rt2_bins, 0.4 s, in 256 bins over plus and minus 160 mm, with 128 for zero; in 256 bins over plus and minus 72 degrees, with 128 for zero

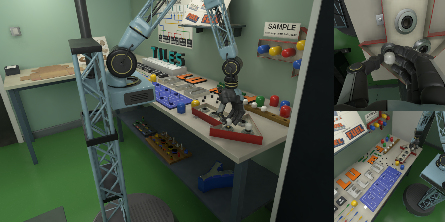R 522 -219 85, 0 0 -100, 100 -3 0, 26, tips 0 -25 176, 30 19 177, 0 25 178, -30 18 177. Camera -162 -1074 630, 34 84 -42, 92 -39 -4

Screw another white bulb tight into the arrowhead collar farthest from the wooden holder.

0 128 128 128 128 128 47 236 128 126 129 128 129 128 128 130 128 128 129 128
